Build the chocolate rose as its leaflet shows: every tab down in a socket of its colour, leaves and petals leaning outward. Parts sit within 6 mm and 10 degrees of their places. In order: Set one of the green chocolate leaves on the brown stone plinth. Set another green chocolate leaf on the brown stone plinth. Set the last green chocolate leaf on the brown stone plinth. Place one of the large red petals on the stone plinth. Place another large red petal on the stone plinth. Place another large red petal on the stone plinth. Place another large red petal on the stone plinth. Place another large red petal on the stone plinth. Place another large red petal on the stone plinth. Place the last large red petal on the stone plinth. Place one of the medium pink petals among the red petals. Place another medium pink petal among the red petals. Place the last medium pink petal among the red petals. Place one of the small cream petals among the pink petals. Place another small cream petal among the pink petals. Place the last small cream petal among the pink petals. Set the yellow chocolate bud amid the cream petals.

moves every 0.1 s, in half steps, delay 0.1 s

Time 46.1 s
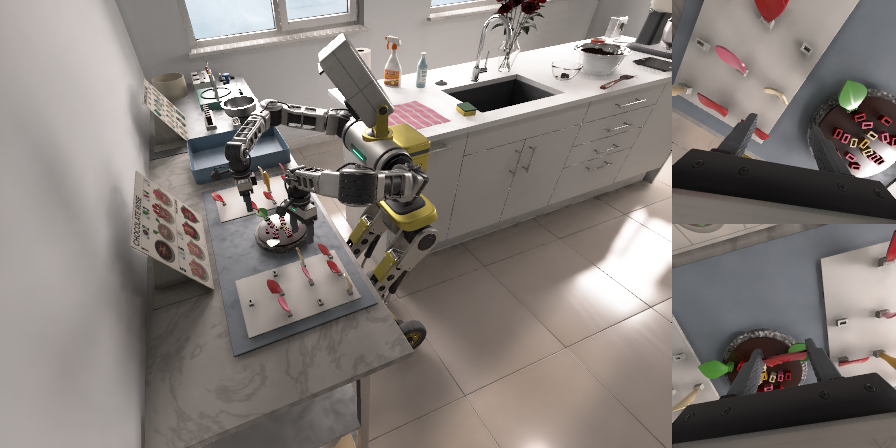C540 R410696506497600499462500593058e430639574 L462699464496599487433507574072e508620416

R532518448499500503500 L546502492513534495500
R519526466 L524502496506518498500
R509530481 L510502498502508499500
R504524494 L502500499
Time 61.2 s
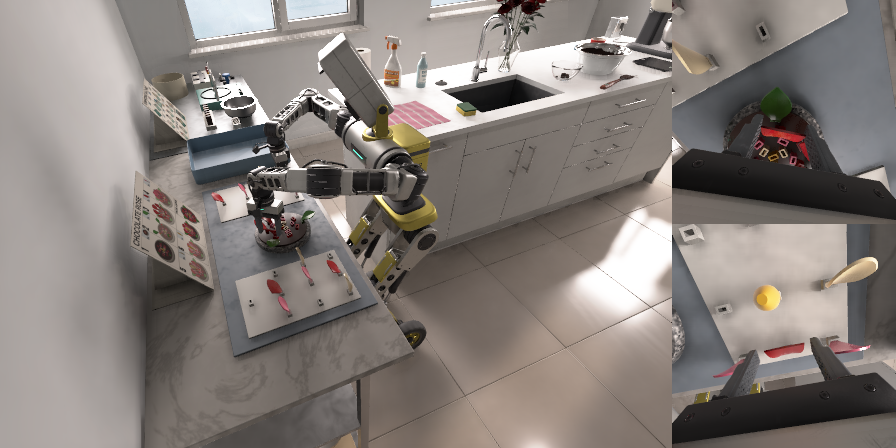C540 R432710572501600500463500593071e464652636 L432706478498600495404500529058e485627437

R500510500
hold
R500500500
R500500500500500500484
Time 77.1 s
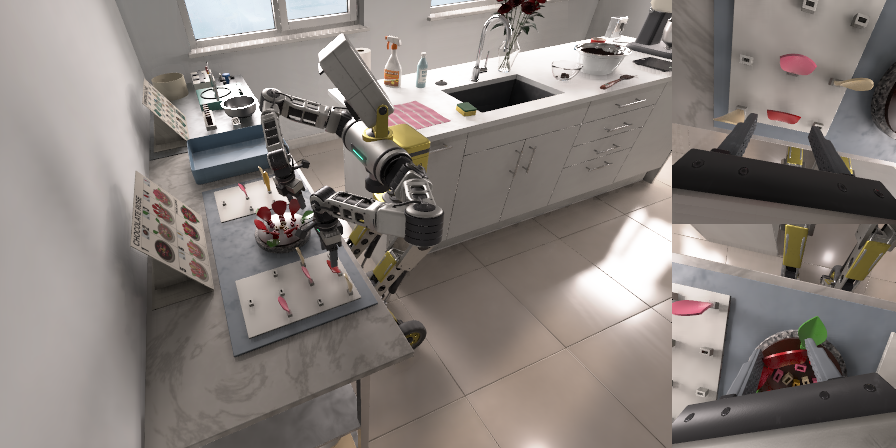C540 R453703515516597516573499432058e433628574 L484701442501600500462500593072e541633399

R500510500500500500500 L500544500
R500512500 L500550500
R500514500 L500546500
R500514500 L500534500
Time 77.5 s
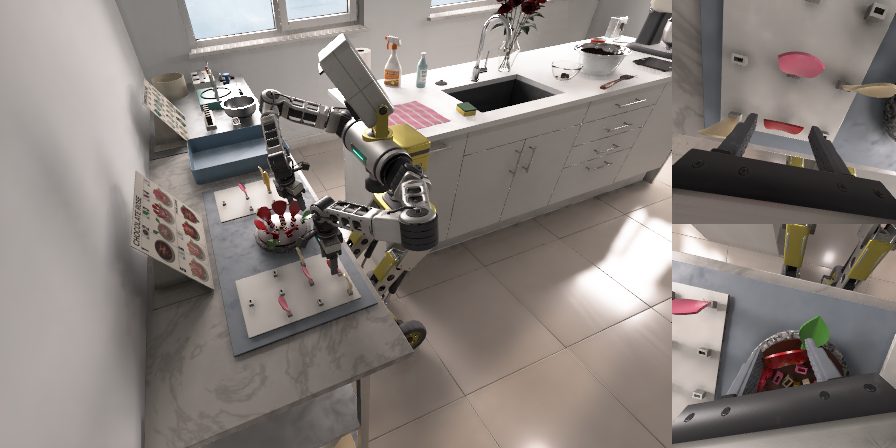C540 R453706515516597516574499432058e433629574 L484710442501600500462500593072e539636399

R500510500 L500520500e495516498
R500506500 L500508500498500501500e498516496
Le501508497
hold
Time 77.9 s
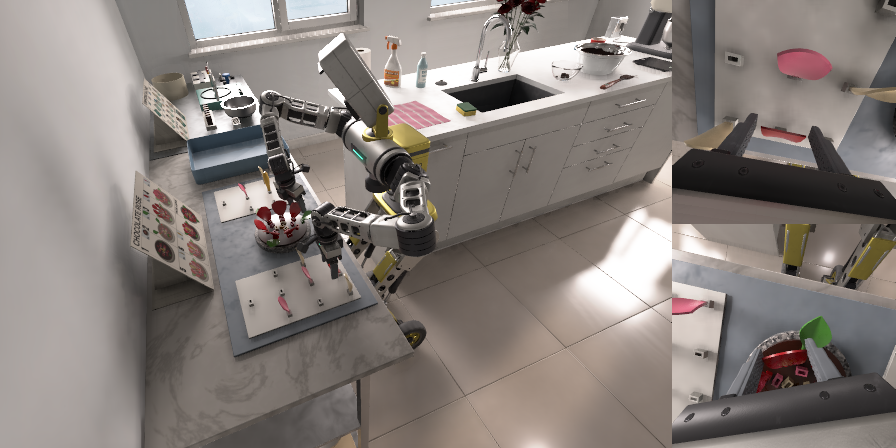C540 R453707515516597517574499432058e432630573 L484714442501600499462501593072e537639398

L500500500500500500484
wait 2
L500500500500500500496
hold
L500494500
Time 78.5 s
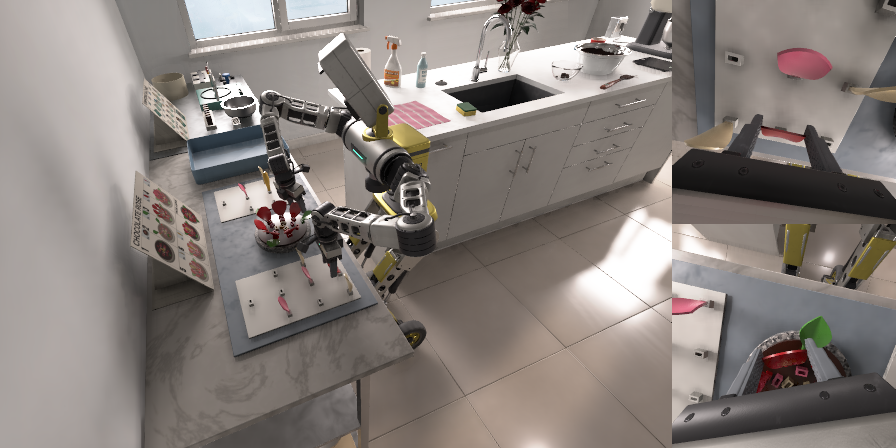C540 R453707515516597517574500432058e432630573 L484713442500600499462501593058e537640398

L500488500
L498482501
L498480501
L499484498
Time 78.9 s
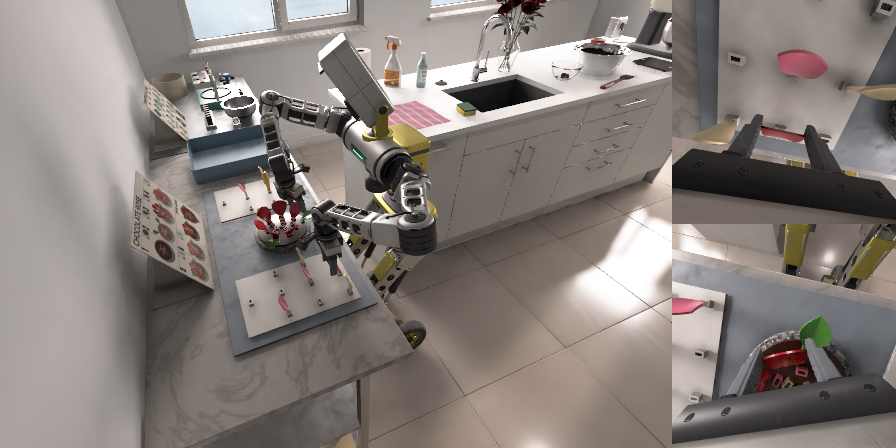C540 R453707515516597517574500432058e432630573 L484711442500600499462501593058e538639398

L500490500
hold
hold
hold
R500500500500500500510
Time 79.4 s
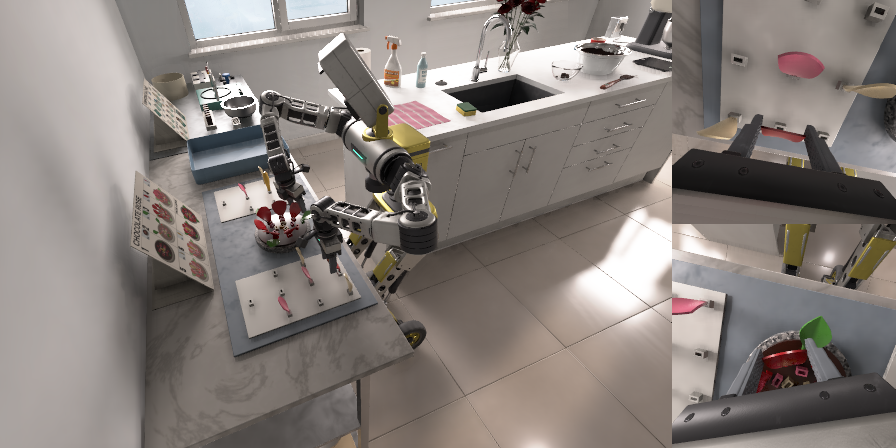C540 R453707515516597517574500432058e432630573 L484709442500600499462501593058e538638398

R500500500500500500506
hold
hold
R498494501500498500500 L500492500500504500500
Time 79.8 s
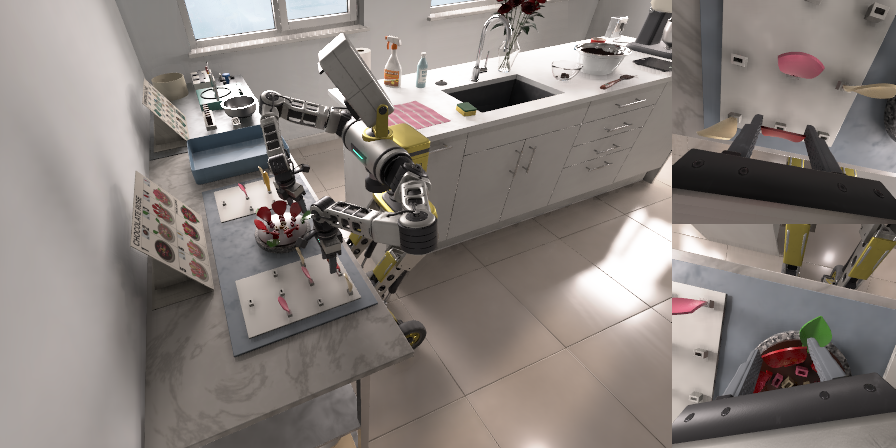C540 R453707515516597517574500432064e432630573 L484709442500600499462501593058e538638398

R497482503500496500500 L499482503500508500500
R495470513497486499500 L496460510500518500500
R492462527494474496500 L491434519501534497500
R486468545491458495500 L488426529501550497500e479460513
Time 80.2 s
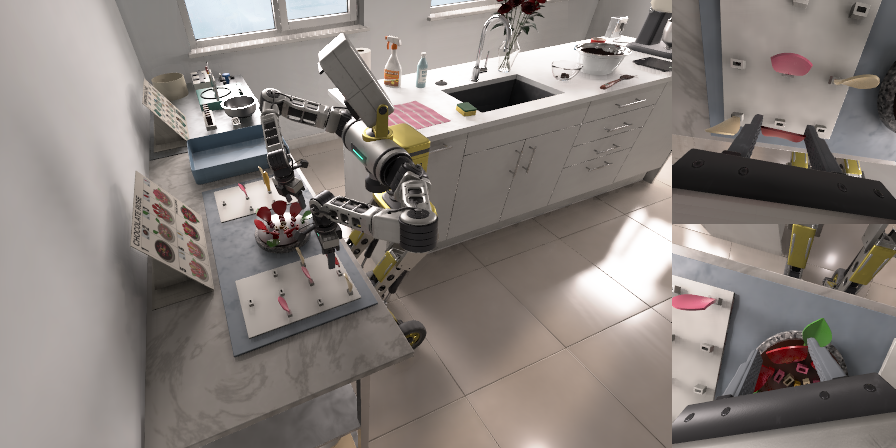C540 R452703517515597517579498438064e433629575 L483703443500600499472501596058e538637398

R480484560487440495500 L485438537501566497500e469462515
R476496573484428494500 L482460540502576499500e461472516
R471500581486420493500 L480482545502582499500
R470502584486416493500 L480496545502584499500
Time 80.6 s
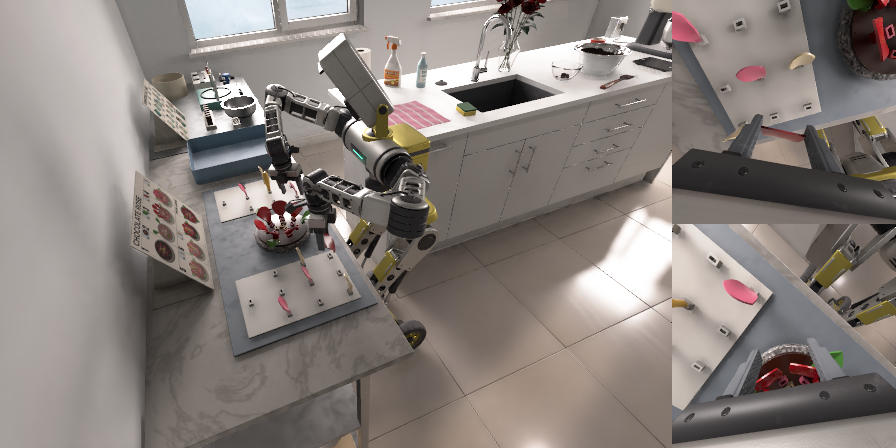C540 R448699531512598513597490480064e435631592 L480691451501600500522500597058e532629401

R471502586487416495500 L480502545501586497500
R471500586486416497500e547528597 L480500545502586499500e449494519
R471500586486414497500e553528593 L480500545502584499500e453494522
R472500583488412496500 L480500545504584498500e451498523
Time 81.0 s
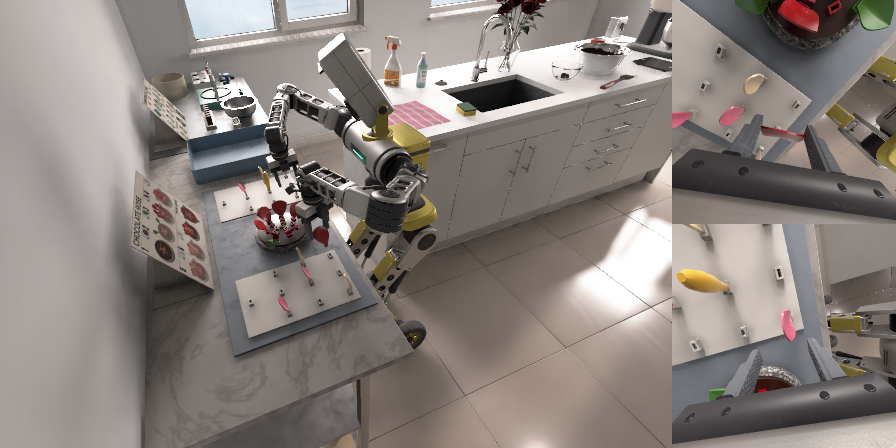C540 R441700549509599509590489542064e443637613 L475691461502600499576499565058e521628405

R472500585490414498500 L481500547504584498500e451502523
R470500584491414499500 L480500545504584500500e453504524
R471500586492414501500 L480500545503586501500
R470500584492414501500 L480500545504586498500
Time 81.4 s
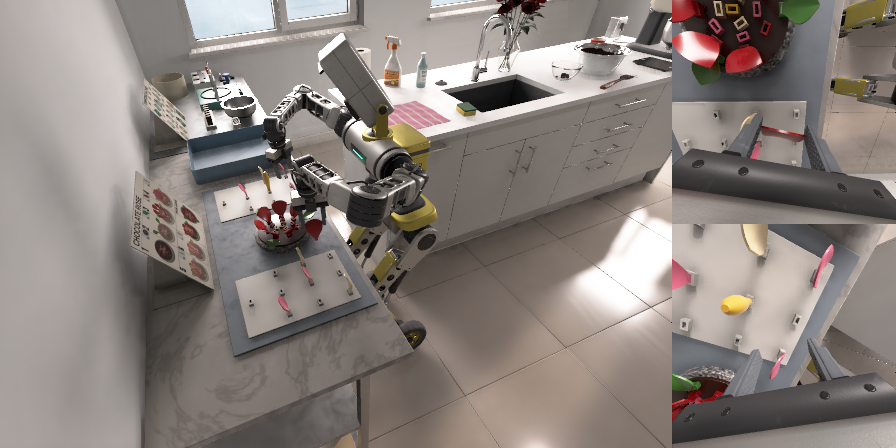C540 R436700568505600505547493588064e457645631 L471691471503600500600497508058e510628410

R470500584492414501500 L480500545504586498500
R472500579494418502500 L480500545504584500500e457508531
R477500570497428503500 L480500545504584500500e459506532
R481500553497444503500 L480500545504586500500e460510534
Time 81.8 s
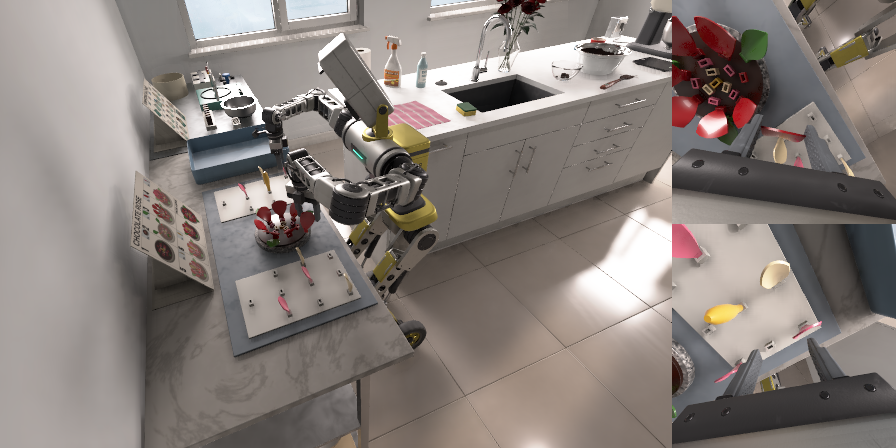C540 R430700585502600501488499599064e471653640 L467691481504600500584497447058e500630417

R487500536499460503500 L480502545504586500500e460514534
R491500521499476503500 L480502545504584500500e462516533
R496500510500490500500 L481502543504580500500e464514534
L483512537504572500500e469520530
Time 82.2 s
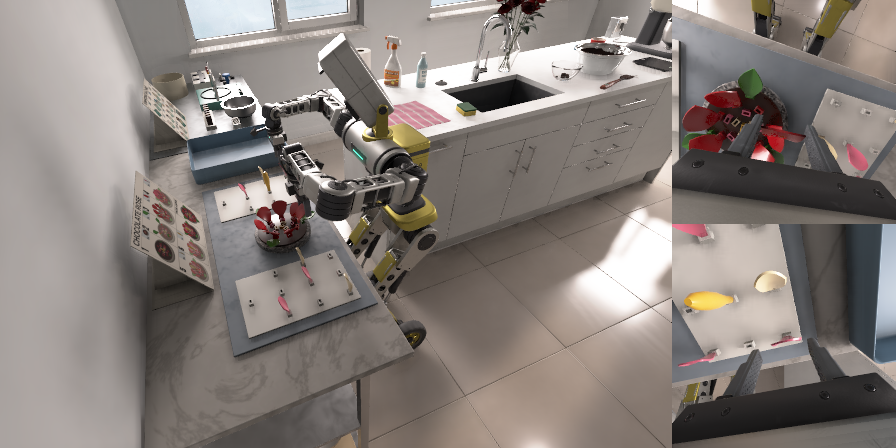C540 R427700592500600500463500593064e478657643 L463691491505600501536499407058e492633424

L487526531504560500500e474522526
L490540524503544501500
L493548514501526502500
L497544508500512500500
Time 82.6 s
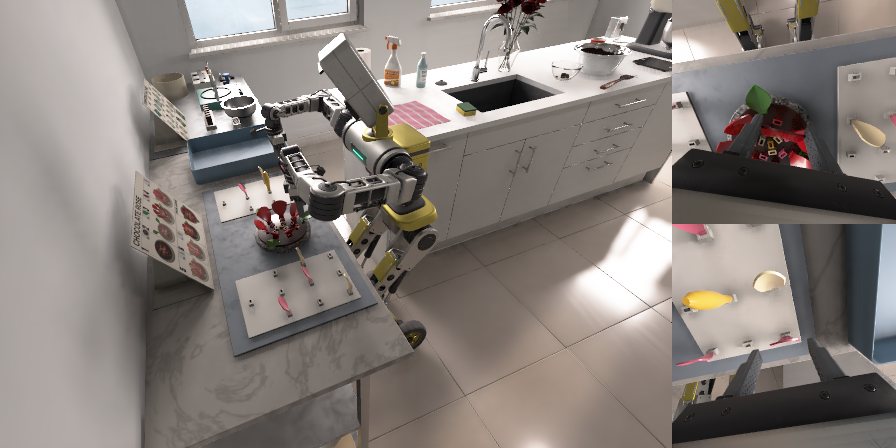C540 R427700593500600500463500593064e477656643 L460697497505600501497501400058e486638430

L499530503
L500514500500502500500
hold
hold
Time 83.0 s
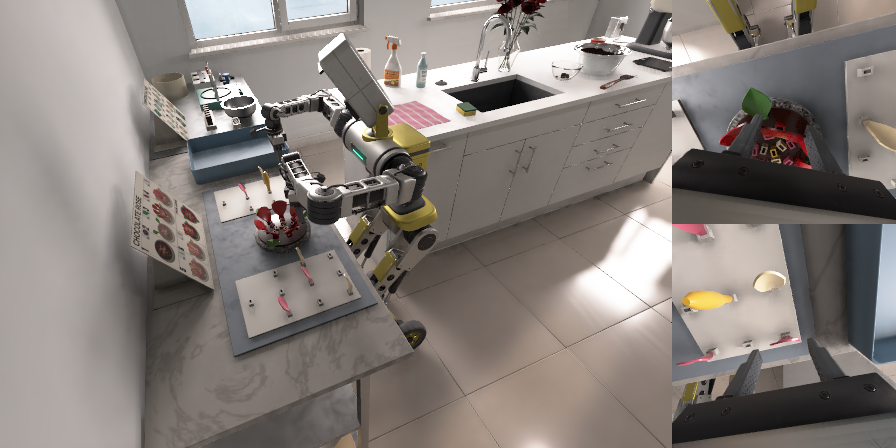C540 R427700593500600500463500593064e477656643 L460703497505600500493501400058e484642431

hold
R500508500 L502502499
R498520501498498501500 L502504499
R499536503 L500508500502500499500
R501546502 L500510500
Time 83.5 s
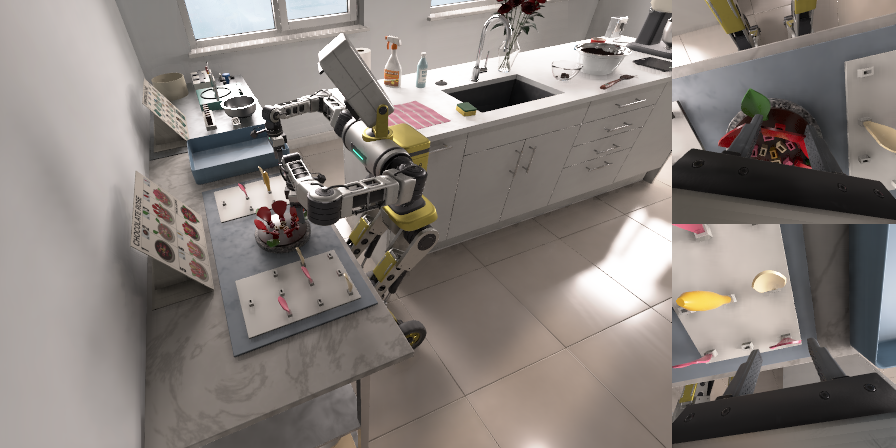C540 R427703593500600499462500593064e478657643 L460704497505600501493501400058e485642431

R500540500 L500514500
R500526500 L500514500
L500512500
L500510500
